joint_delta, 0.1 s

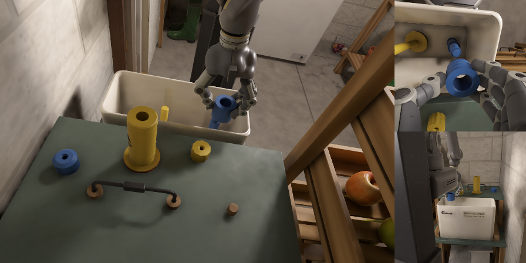R joints -17 38 -6 122 23 28 -130, 483 123 946, -4 14 -99, -28 95 14, 52, tips 0 -36 176, 30 27 177, 0 39 179, -30 27 177. Torso joints 908. Camera 980 145 1392, -64 -9 -76, -34 92 17

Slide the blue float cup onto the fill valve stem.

R500500500506502493501485t500507498i500500500m500488498r500499500
